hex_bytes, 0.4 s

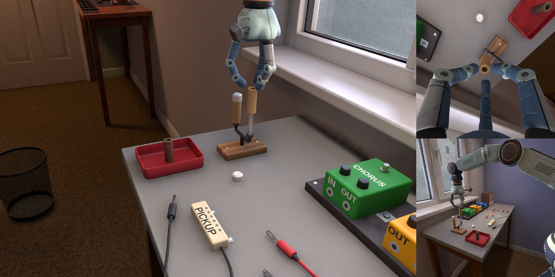R 96 241 703, -1 100 -1, -48 1 88, 28, tips 0 -22 146, 18 11 146, -19 11 146. Camera 436, 0 48 88, 100 0 0

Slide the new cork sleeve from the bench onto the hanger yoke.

800800800800800800F5180082E8027E27E980A81D7E9804
